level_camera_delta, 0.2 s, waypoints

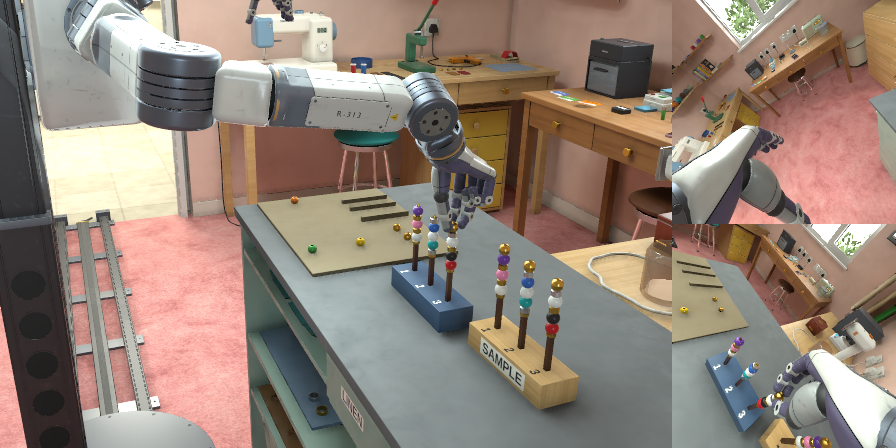R 179 414 1051, 0 100 0, 69 0 73, 8, tips 15 34 124, 24 56 125, 6 58 125, -10 40 66, -21 39 59. L -164 206 1893, 0 100 0, -79 0 -61, 96, tips 15 12 123, 21 -106 124, 4 -106 125, -13 -107 122, -28 -104 102. Base. Camera 591, 0 37 93, 100 0 0

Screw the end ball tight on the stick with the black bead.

R499501500500540500492t501510497i499499499m500496499r500500498l501500498 L500500500 B500500500
